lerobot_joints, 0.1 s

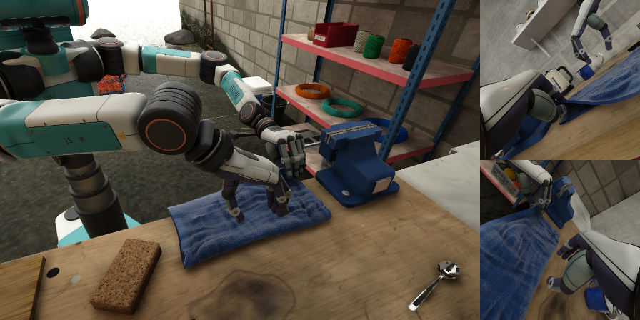R joints 104 16 -87 47 99 -55 -29, 774 -36 238, 21 -6 -97, 57 82 7, 49, tips 15 16 122, 21 80 123, 4 79 123, -13 79 120, -27 81 107. L joints 89 46 -93 81 121 6 -35, 764 142 196, 62 -39 -68, -57 36 -74, 0, tips 15 -41 122, 21 -53 121, 3 -49 124, -12 -48 120, -28 -50 106. Torso joints 275. Camera 915 -318 566, -44 69 -58, 84 55 2
{"right_j1.pos": 104.1, "right_j2.pos": 15.6, "right_j3.pos": -87.3, "right_j4.pos": 47.1, "right_j5.pos": 98.7, "right_j6.pos": -54.8, "right_j7.pos": -29.5, "right_grip.pos": 52, "right_thumb_x.pos": 15.1, "right_thumb_y.pos": 15.5, "right_thumb_z.pos": 122.2, "right_index_x.pos": 20.7, "right_index_y.pos": 79.6, "right_index_z.pos": 123.3, "right_middle_x.pos": 4.1, "right_middle_y.pos": 79.1, "right_middle_z.pos": 123.1, "right_ring_x.pos": -12.7, "right_ring_y.pos": 79.5, "right_ring_z.pos": 119.7, "right_little_x.pos": -27.4, "right_little_y.pos": 80.6, "right_little_z.pos": 106.6, "left_j1.pos": 89.4, "left_j2.pos": 46.2, "left_j3.pos": -92.7, "left_j4.pos": 81.0, "left_j5.pos": 121.0, "left_j6.pos": 5.6, "left_j7.pos": -35.3, "left_grip.pos": 0, "left_thumb_x.pos": 15.2, "left_thumb_y.pos": -40.5, "left_thumb_z.pos": 122.4, "left_index_x.pos": 21.1, "left_index_y.pos": -53.5, "left_index_z.pos": 120.7, "left_middle_x.pos": 3.2, "left_middle_y.pos": -49.3, "left_middle_z.pos": 124.0, "left_ring_x.pos": -12.4, "left_ring_y.pos": -47.7, "left_ring_z.pos": 119.8, "left_little_x.pos": -27.8, "left_little_y.pos": -49.5, "left_little_z.pos": 105.9, "t1.pos": 274.9}

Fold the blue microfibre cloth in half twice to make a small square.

{"right_j1.pos": 104.1, "right_j2.pos": 15.5, "right_j3.pos": -87.3, "right_j4.pos": 47.0, "right_j5.pos": 98.7, "right_j6.pos": -54.8, "right_j7.pos": -29.5, "right_grip.pos": 53, "right_thumb_x.pos": 15.0, "right_thumb_y.pos": 15.1, "right_thumb_z.pos": 122.1, "right_index_x.pos": 20.6, "right_index_y.pos": 79.5, "right_index_z.pos": 123.3, "right_middle_x.pos": 4.1, "right_middle_y.pos": 78.9, "right_middle_z.pos": 123.2, "right_ring_x.pos": -12.7, "right_ring_y.pos": 79.5, "right_ring_z.pos": 119.7, "right_little_x.pos": -27.3, "right_little_y.pos": 80.9, "right_little_z.pos": 106.7, "left_j1.pos": 99.5, "left_j2.pos": 43.8, "left_j3.pos": -105.3, "left_j4.pos": 80.7, "left_j5.pos": 129.7, "left_j6.pos": 9.1, "left_j7.pos": -36.5, "left_grip.pos": 0, "left_thumb_x.pos": 21.4, "left_thumb_y.pos": -79.4, "left_thumb_z.pos": 96.9, "left_index_x.pos": 19.7, "left_index_y.pos": -31.9, "left_index_z.pos": 110.6, "left_middle_x.pos": 5.7, "left_middle_y.pos": -35.0, "left_middle_z.pos": 116.1, "left_ring_x.pos": -12.4, "left_ring_y.pos": -48.1, "left_ring_z.pos": 119.8, "left_little_x.pos": -27.7, "left_little_y.pos": -49.4, "left_little_z.pos": 105.8, "t1.pos": 275.1}
